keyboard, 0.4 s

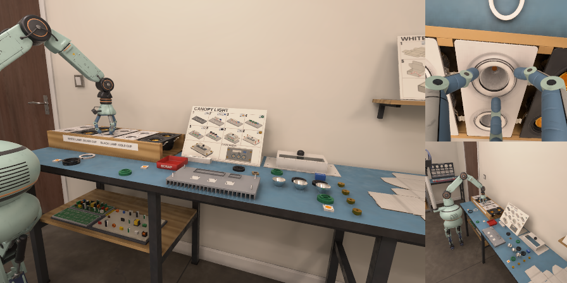R -578 234 1220, 0 100 0, -72 0 69, 63, tips 0 -39 146, 35 20 147, -34 19 146. Base. Camera 1150, 1 22 98, 100 -3 0

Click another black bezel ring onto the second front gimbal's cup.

> a19 r11 s62 x1 index -1 -1 -1
